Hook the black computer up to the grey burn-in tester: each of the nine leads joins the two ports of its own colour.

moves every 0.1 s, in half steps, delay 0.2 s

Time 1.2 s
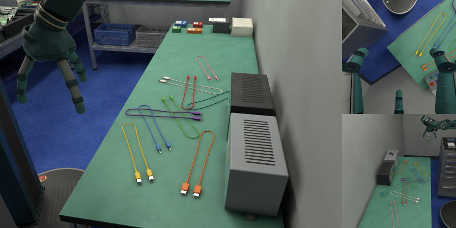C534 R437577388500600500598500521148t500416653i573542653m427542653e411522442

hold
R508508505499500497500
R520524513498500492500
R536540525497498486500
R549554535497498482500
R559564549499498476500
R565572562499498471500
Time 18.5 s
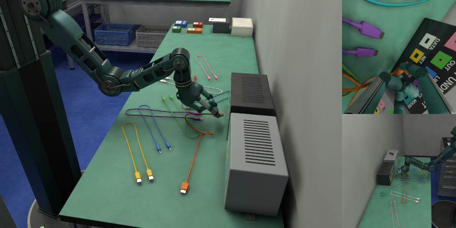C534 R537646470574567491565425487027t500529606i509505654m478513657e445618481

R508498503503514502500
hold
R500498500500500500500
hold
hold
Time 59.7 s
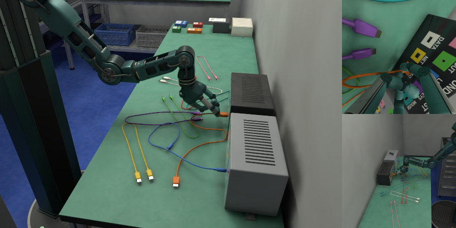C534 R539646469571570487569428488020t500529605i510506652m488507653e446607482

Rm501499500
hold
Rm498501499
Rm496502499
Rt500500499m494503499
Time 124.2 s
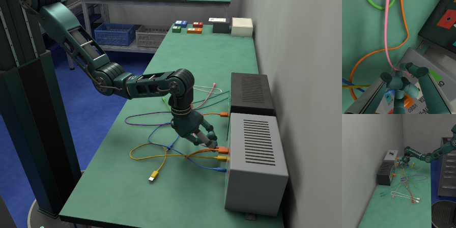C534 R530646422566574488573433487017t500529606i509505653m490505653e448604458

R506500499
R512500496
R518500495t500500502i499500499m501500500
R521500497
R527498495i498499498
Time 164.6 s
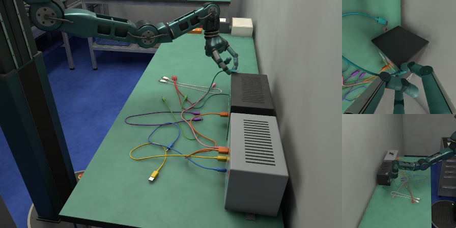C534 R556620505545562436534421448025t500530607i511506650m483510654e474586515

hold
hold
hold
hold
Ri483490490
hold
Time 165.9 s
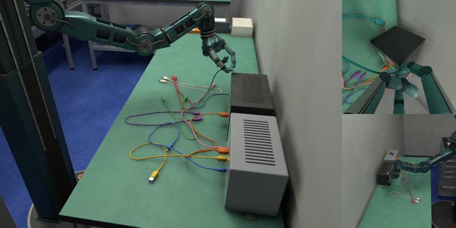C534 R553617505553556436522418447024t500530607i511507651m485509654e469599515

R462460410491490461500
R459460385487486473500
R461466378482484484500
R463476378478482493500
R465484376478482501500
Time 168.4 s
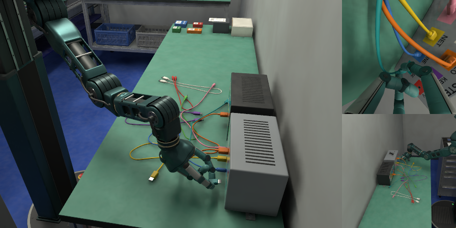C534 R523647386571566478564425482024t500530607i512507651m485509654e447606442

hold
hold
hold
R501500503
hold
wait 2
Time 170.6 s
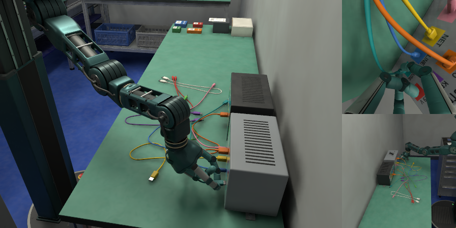C534 R527647385568571483569430484023t500530607i511506651m485509654e453593438

hold
R516498501
R523500498498500496500
R527498498497500493500
R532498499495500492500
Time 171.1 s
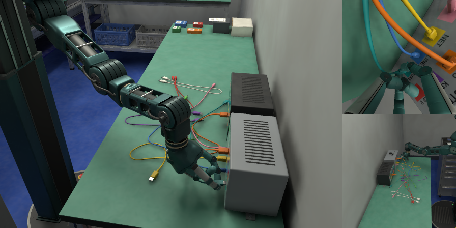C534 R527647385568571483569430484023t500530607i511506651m485509654e453591438

hold
hold
R515494498498498499500
R510492499502498501500
R510494499502500501500
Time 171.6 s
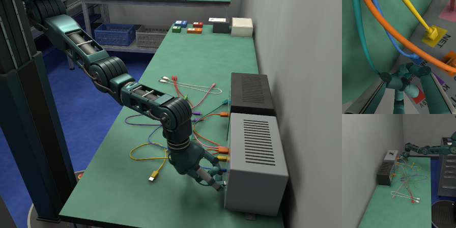C534 R529648385570569481568428485022t500530607i508504648m483510654e454591438

R510494499
hold
hold
hold
hold
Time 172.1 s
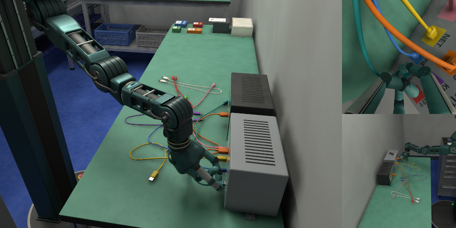C534 R529648385569571482569429484022t500530607i507504649m482510655e454590438

R512496503
R511496505
R512496507
hold
R517498506498498496500
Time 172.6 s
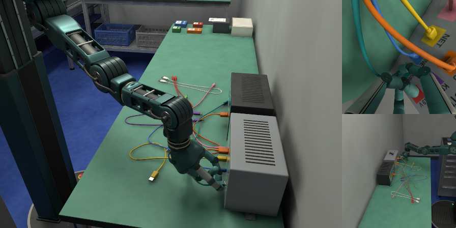C534 R529648385569570482569429484022t500530607i507504649m482510655e454592438

R523498505495498492500
R525496506
R522496507
R516494505502498501500
R510494506503498502500
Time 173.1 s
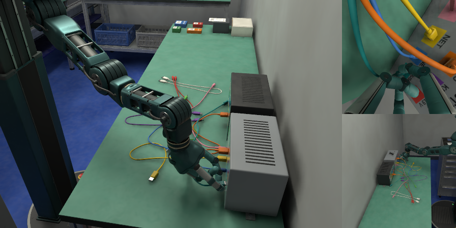C534 R529648385570569480567427485022t500530607i506503648m481511655e453593439

R509494508502496501500
hold
R510496506
R508496505
R510496506
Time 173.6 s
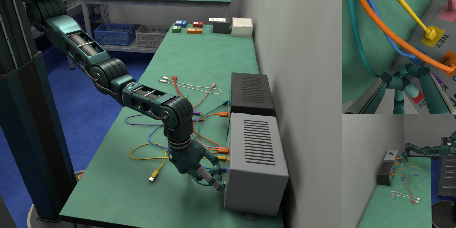C534 R529648385569570482569429484022t500530607i505503648m481511655e454592439

R511496509500498500500
hold
R511496512
R512496515
R518498513498498496500
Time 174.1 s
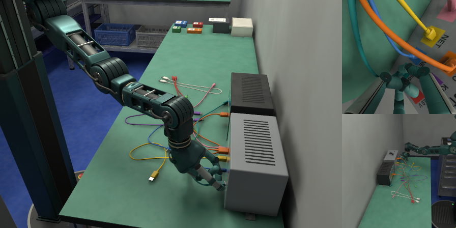C534 R529647385568571482569429484022t500530607i505503648m481511655e454592439

R523498512497498493500
hold
hold
R516496512500496500500
R509494513502494504500
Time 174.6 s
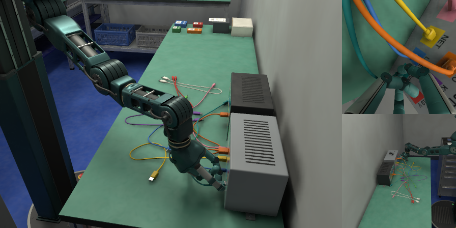C534 R530648386569569480567428484021t500530607i504502647m480511655e454593439

hold
hold
R510496514
R509496513501498498500
hold
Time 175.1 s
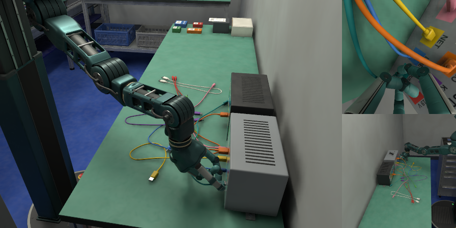C534 R529647386568571482569430484022t500530607i504502647m480511656e454592439

Rt500500499
Rt500500498i508505502m508495494
Ri510506500m490506498
Ri510506499
Rt500500501i510506498m490506497
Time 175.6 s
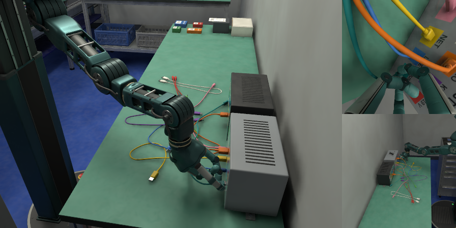C534 R529647386568571482569430483024t500530606i507504648m480511655e454592439

Ri512507500m498501497
Ri515509503m503498498
Ri520511507m506497501
Ri521512506m505497501
Ri522512505m504498501
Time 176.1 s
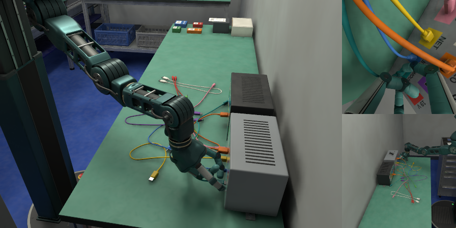C534 R530648386569570483569429484037t500530606i517510646m473515651e454592439

Ri519511504
R510494514i513508503
Ri507504502
Ri501501500
R509496513498498499500i497498498
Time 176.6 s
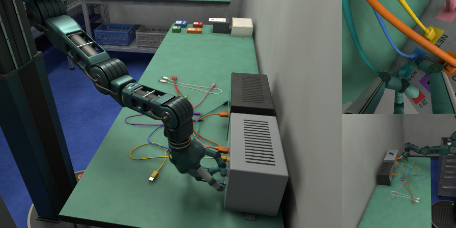C534 R529647386569571483569429483041t500530606i527516652m478513652e454591438

R497498508499496494500i493496496
R482500503498494492500i493496494
R467502496497494489500i495497495
R465502492497494486500i500500499
R478502493i503502504
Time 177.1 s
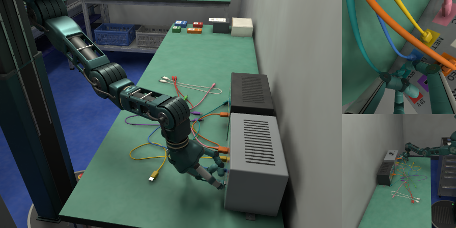C534 R528647387573567485565426487035t500530606i519511647m478513652e449600439

R493502496i504502505
Ri503502504
R501500503i501501503
hold
hold
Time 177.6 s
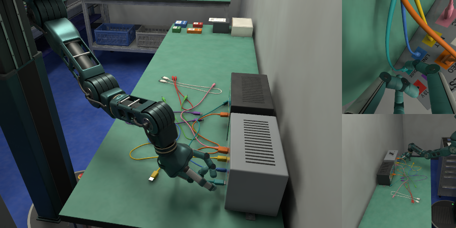C534 R524647385577563486562422489037t500530606i522513651m478513652e446605440

hold
hold
Ri489494500m511494500
hold
Ri490494500m510494500
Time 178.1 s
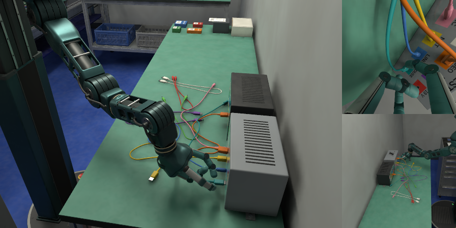C534 R524647386576563486562422489037t500530606i522513652m478513652e446605440

hold
Ri494497499m505497499
Ri492496497m507496498
Ri490495496m508495497
Ri491495495m508495496
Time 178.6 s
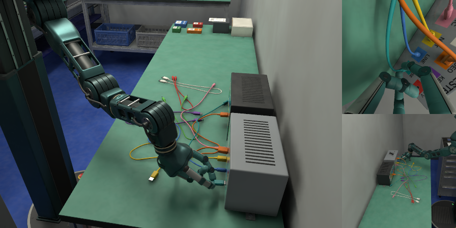C534 R523647386576563486562422489022t500530606i512507654m488507653e445605440

Ri490494494m509495495
Ri490494492m510494493
hold
R503500499
hold
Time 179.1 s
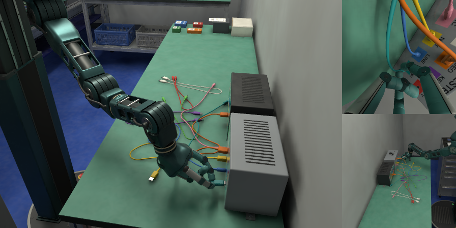C534 R523647385576563486562422489021t500530606i512507653m488507653e445605440

hold
R509498501
R514496500
R520496498i498499501m502499500
R524496499i497499501m504498499
